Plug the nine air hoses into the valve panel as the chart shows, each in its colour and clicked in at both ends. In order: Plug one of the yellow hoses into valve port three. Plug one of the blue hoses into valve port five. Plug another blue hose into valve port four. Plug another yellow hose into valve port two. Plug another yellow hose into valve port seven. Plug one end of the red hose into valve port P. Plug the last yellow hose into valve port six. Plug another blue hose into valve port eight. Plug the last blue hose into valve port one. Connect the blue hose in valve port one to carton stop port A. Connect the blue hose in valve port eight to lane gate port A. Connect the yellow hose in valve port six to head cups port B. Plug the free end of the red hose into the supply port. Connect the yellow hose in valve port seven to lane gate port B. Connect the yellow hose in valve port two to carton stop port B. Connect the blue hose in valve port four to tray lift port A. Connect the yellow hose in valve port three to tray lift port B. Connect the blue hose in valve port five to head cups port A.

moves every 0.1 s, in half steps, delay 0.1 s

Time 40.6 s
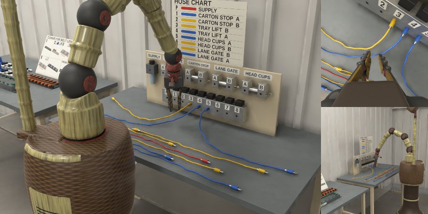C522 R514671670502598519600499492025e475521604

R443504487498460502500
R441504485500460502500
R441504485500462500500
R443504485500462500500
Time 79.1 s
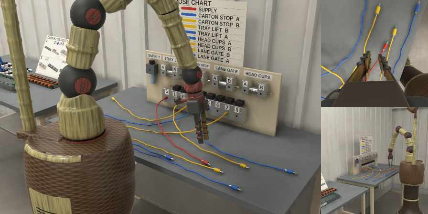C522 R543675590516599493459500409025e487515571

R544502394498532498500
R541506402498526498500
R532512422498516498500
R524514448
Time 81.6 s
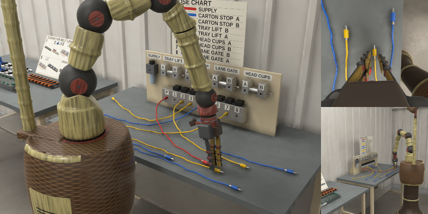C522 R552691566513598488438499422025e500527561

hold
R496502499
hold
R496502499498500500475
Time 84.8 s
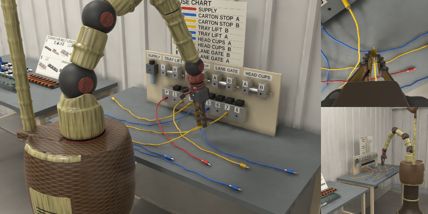C522 R546674630516598507543499410013e489519588

R511482579502460500500
R516484574500460500500
R526488573502460500500
R531500570502462500500
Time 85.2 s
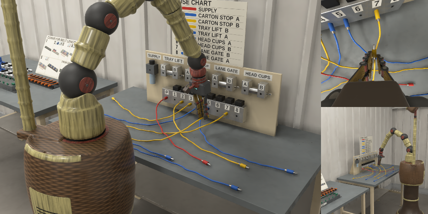C522 R549671646513598511566499425013e490521593

R541514568502470500500
R545526566502482500500
R539522553
R526508536502498498500
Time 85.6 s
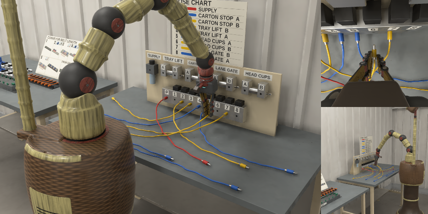C522 R558676660510599514579500438013e495530600

R511496517
R501494504
hold
hold
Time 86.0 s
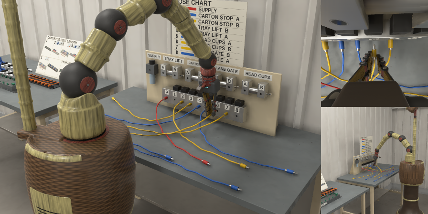C522 R560676663511598514579500439013e497534602

hold
R505496507502500500500
R510494513504500497500
R513494516
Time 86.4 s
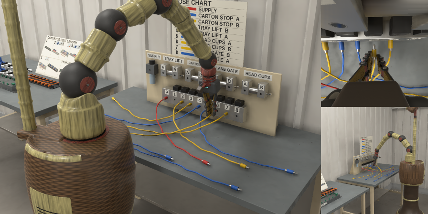C522 R561676664511598515579500439013e497535603

R510496515
R510496515
R510494515
R513490516
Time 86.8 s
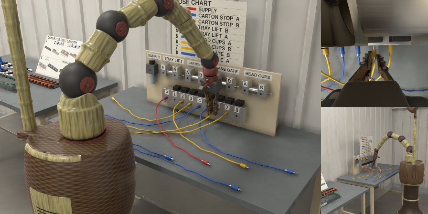C522 R563677667511598515579500439014e498537604

R515490518504500497500
R515490518
R515490520
R515490518
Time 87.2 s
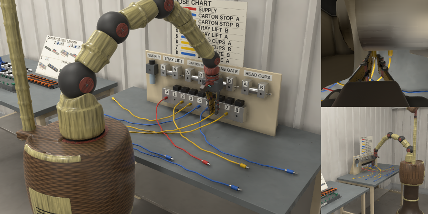C522 R564676669510598515579501439013e499539605

hold
R503492504
R497494496
hold
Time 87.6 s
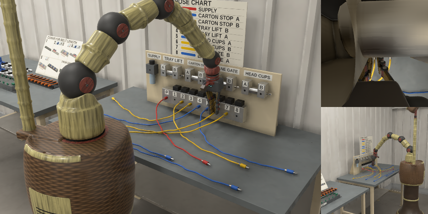C522 R565677669511598515579501439013e500540605

R497494496
hold
hold
R497494496500500500511
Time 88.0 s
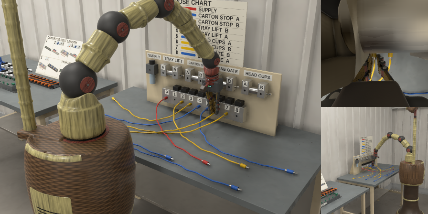C522 R565677669512598516579501439013e499538605

hold
hold
hold
hold
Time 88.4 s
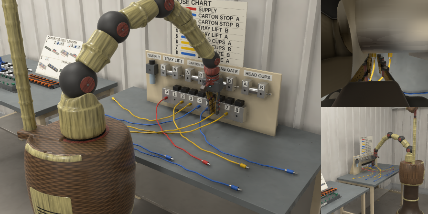C522 R565676669511598516579501439020e499538604

hold
R493488493
R483472482
R467460461500504498500
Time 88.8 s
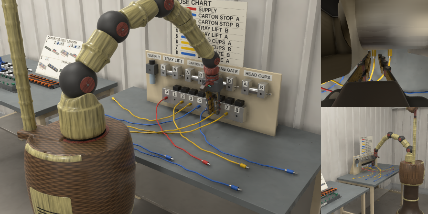C522 R564675668511598516579501439025e499538604

R448462437500510500500
R440474427500520500500
R445488432500532502500
R450500439498540502500
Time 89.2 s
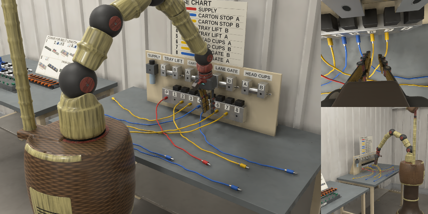C522 R555669656514598515573500432025e493526598

R454506442498542502500
R455504444498540500500
R452502441498540500500
R452500441498542500500
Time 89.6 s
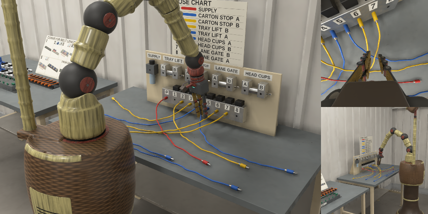C522 R546671645517598511551501414025e488521594

R452502441498542502500
R454504442498542502500
R454504442498540500500
R454504442498540500500
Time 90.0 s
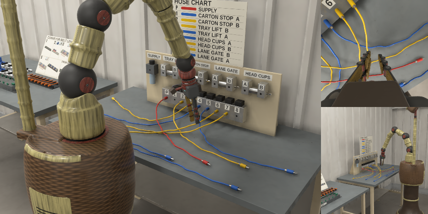C522 R537672633518598505524501403025e483517591

R452502441500542500500
R452504441500542502500
R452502441500542502500
R454504440498542502500
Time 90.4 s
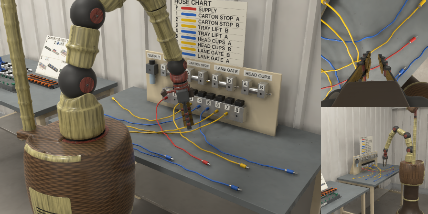C522 R528673622518598500496501400025e478514586

R454504442498542500500
R454504442498540500500
R452502443500540500500
R454502440500542502500
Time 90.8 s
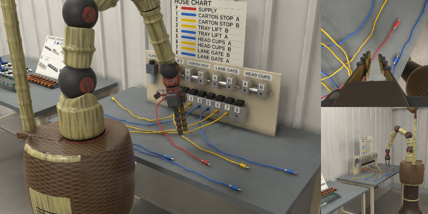C522 R520674610517598494468500405025e473513582

R452504441500542502500
R454506442498540500500
R455508444498536500500
R460512450500526500500
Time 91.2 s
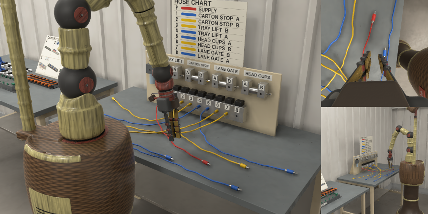C522 R511676599515598490443500418025e469513577

R467516461500514500500
R480514475500506500500e504508499
R490506487
hold
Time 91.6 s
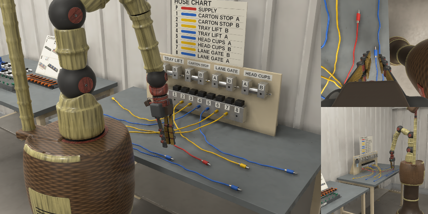C522 R505679592514598489435500424025e467514574

hold
hold
R496510499503500506500
R496522499508500511500
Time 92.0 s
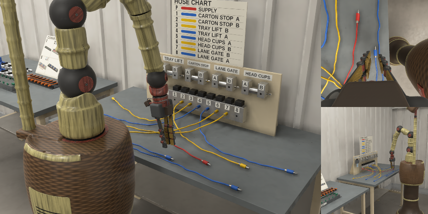C522 R505679592513598489435500424025e467514574

R493534497512500514500
R496536499515498516500
R496538499512498514500e576520518
R500538498509500509500
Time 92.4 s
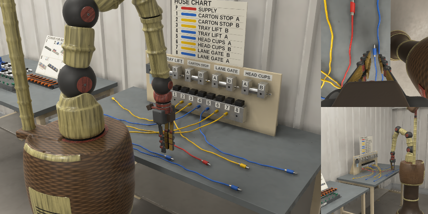C522 R504685592505600496435500424025e479516578

R503530504
R510514515502500502500
R514502522500500500500
R508500515495500495500
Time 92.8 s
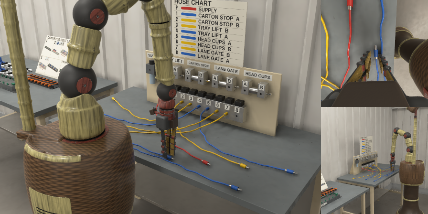C522 R506692594500600500435500424025e487520581

R499502504492500489500
R494504501490500485500
R494504499487500484500
R494502499488500486500e450524502
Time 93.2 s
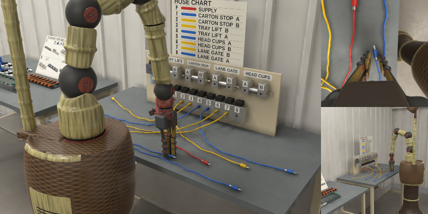C522 R506693595507600494435500424025e481523582

R496500501492500489500
hold
hold
R498502498500500500500
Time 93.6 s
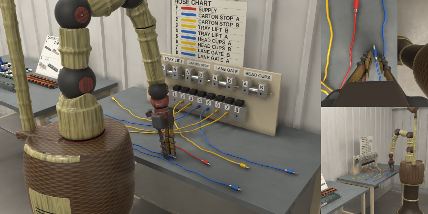C522 R506693596513598489435500424024e473526581

hold
hold
R497500496
R497498496500494500500
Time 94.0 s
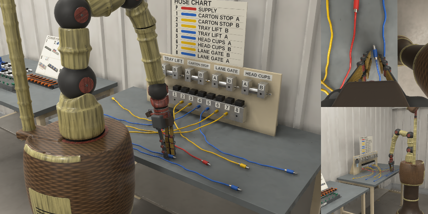C522 R506693596514598489435500424024e472526581

R496496499500488500500
R495498497498484500500
R495502497498486500500
R497502496500490500500
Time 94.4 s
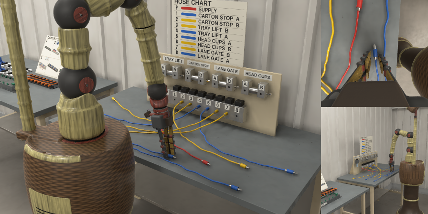C522 R506693595514598490441500419025e472526580

hold
R495502497500500502475
hold
hold
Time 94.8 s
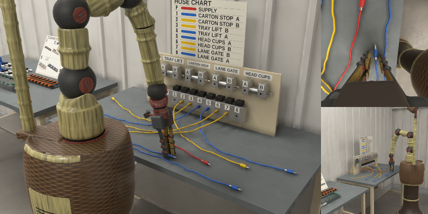C522 R506693595515599491443501418025e472526580

hold
hold
hold
hold
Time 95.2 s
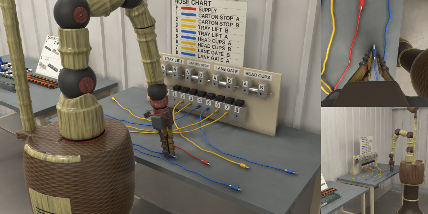C522 R506693596514599491443500418014e472526580

hold
R500488498
R504466499498498500500
R520448509500490500500
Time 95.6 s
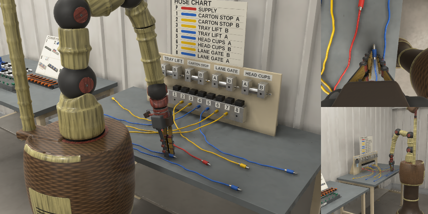C522 R506692595514599490444500417014e472526580

R542446520500478500500
R559458529500466500500
R570472533498460500500
R572480533500458500500
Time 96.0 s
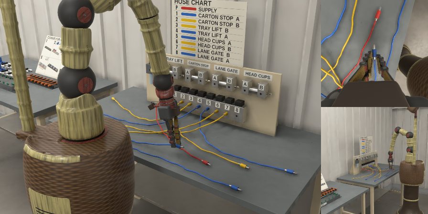C522 R514683600516599493459500409014e474518580

R570482533500458498500
R570480533502458498500
R568480534500458498500
R568480534500458498500
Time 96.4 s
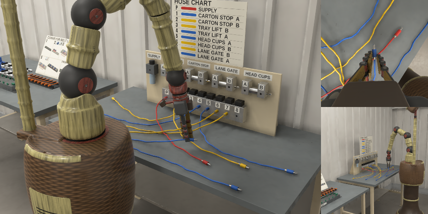C522 R529680607517598498487500401014e483516582

R566482536500458498500
R568482536502458500500
R568482536502458500500
R566482536502458500500
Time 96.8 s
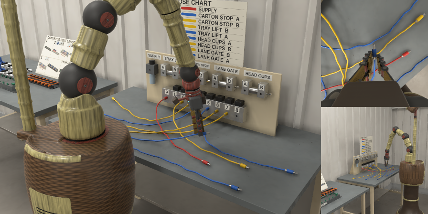C522 R543677614517599502515500401013e490516584

R565480538500456498500
R565480538500456498500
R563482541500458498500
R562482543502458498500
